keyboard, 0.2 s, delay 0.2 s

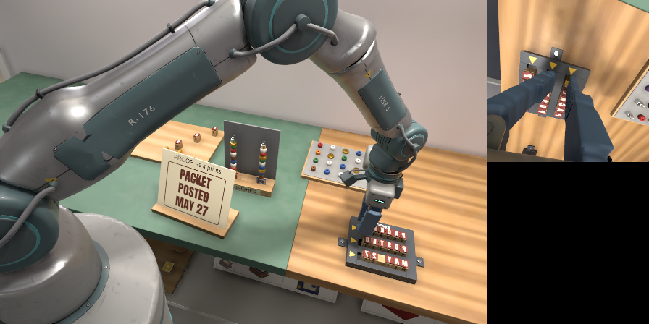R 298 625 530, 0 100 1, 31 0 95, 22. Base. Camera 686, 1 65 76, 100 -2 0

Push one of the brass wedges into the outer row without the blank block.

> f5
